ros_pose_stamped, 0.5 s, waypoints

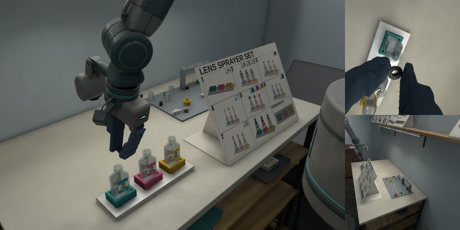R 466 419 161, 24 1 -97, 97 8 24, 20. Base. Camera 2 714 532, 61 -63 -48, -72 -70 -1
pose: {position: {x: 0.4655, y: 0.4185, z: 0.1608}, orientation: {x: 0.674, y: 0.729, z: 0.088, w: 0.084}}
gripper: {position: 0.0203}
base: {forward: 0.0000, left: 0.0000, turn_left: 0.000}

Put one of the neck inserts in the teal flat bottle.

pose: {position: {x: 0.4637, y: 0.4203, z: 0.1607}, orientation: {x: 0.673, y: 0.729, z: 0.089, w: 0.082}}
gripper: {position: 0.0187}
base: {forward: 0.0006, left: 0.0000, turn_left: 0.000}
